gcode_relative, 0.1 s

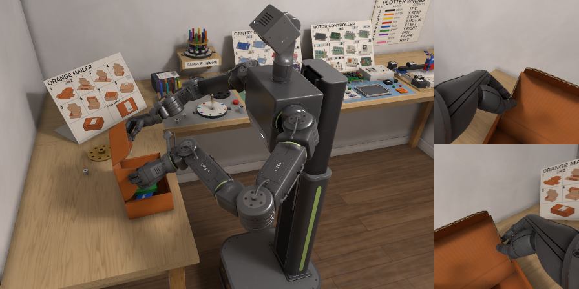R 579 -114 1034, 58 61 -54, 73 -68 2, 7, tips 18 32 105, 16 55 107, 1 48 107, -10 41 101, -23 41 92. L 576 101 1035, 58 -61 -54, -73 -68 -2, 7, tips 17 -33 105, 13 -53 108, 2 -51 107, -10 -38 100, -23 -40 91. Base. Camera 562 1018 1769, -22 -79 -57, -96 27 1

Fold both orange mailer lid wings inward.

T1 G91 G1 X0.2 Y0.4 Z0.2 A0.0 B0.0 C0.0 S0.0
T2 G91 G1 X0.2 Y0.3 Z-0.1 A0.0 B0.0 C0.0 S0.0
